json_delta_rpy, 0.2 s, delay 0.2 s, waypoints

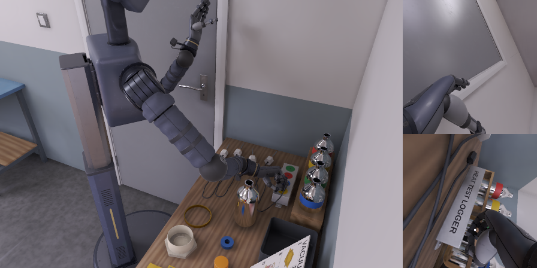R 572 -378 63, 24 -89 -39, 97 25 4, 2, tips 14 37 104, 18 62 109, 6 45 63, -10 43 56, -22 42 51. L 448 111 694, 69 -35 64, -1 -89 -46, 96, tips 15 12 123, 21 -106 124, 4 -106 125, -13 -107 122, -28 -104 102. Base. Camera -113 -1081 987, 33 75 -57, 92 -40 0

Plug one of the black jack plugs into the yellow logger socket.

{"right": {"position": {"x": -5.3, "y": -2.1, "z": -10.0}, "rotation": {"roll": 0.0, "pitch": 1.1, "yaw": 0.0}, "grip": 0.00, "thumb": {"thumb_x": 7.0, "thumb_y": 23.0, "thumb_z": -16.0}, "index": {"index_x": 7.0, "index_y": -29.0, "index_z": -22.0}, "middle": {"middle_x": 0.0, "middle_y": -0.5, "middle_z": 0.3}, "ring": {"ring_x": -0.1, "ring_y": 0.1, "ring_z": -0.1}, "little": {"little_x": 0.3, "little_y": 0.1, "little_z": -0.1}}, "left": {"position": {"x": 2.4, "y": -2.9, "z": -0.3}, "rotation": {"roll": 0.1, "pitch": 0.1, "yaw": 0.0}}, "base": {"forward": -0.1, "left": 0.0, "turn_left": 0.0}}
